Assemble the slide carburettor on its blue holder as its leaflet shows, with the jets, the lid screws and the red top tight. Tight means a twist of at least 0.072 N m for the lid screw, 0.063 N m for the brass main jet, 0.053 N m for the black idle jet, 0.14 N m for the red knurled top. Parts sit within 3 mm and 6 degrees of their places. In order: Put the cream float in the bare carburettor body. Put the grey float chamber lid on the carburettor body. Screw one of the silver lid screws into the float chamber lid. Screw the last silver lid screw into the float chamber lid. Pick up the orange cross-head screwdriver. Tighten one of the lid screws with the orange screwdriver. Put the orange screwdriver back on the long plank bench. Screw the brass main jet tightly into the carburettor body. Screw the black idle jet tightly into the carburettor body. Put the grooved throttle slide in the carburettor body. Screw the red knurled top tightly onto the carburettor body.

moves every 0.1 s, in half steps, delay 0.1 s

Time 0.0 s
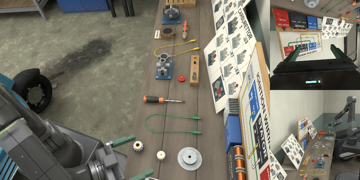C552 R472665307587528540459499591110e390567321

hold
B499503502
B495512507
B490523513
B486534519
B482544525
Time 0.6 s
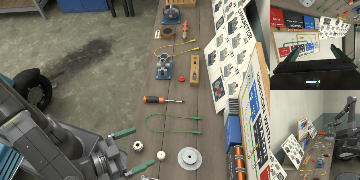C552 R473665317586528542456499590110e391567327

B478551529
B476555532
B475558533
B475558533
B476555532
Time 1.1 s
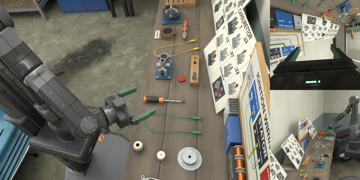C552 R476665361581529552446499584110e393567359

B479550529
B482544525
B485535520
B490525514
B495513508
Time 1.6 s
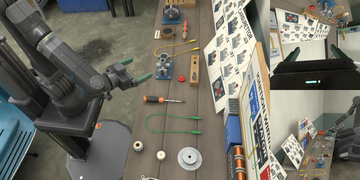C552 R474665398575529559438499579110e391567390

hold
hold
hold
hold
hold
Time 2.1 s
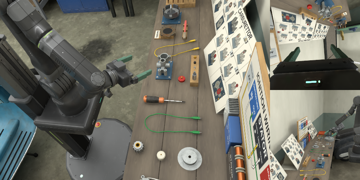C552 R474665400575529560438499578110e391567394

R505508478490498499500
R509520452477496499500
R514532429461488498500
R514540414448480498460
R515546412440472498460
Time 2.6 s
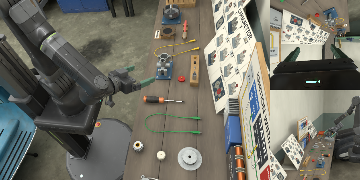C552 R476670389571541558432516572110e394568391

R513546418438466497460
R511544426440462498500
R510542430439460500500
R508542433441458500460
R508542435442456503460
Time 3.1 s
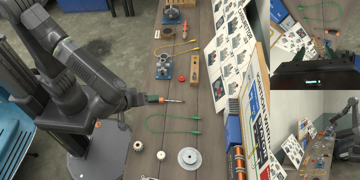C552 R479682367553570548415546526070e403570384

R507544433444454503460
R506544435446450506460
R506546435450448507473
R508548435453446510500
R507552433454446513500
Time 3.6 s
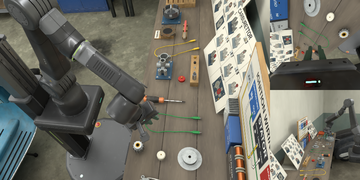C552 R480695349531591528416540464020e414574379

R507558433456444513500
R504566434461442517500
R505574439467444519500
R504574453475454519500
R501566471484464518500
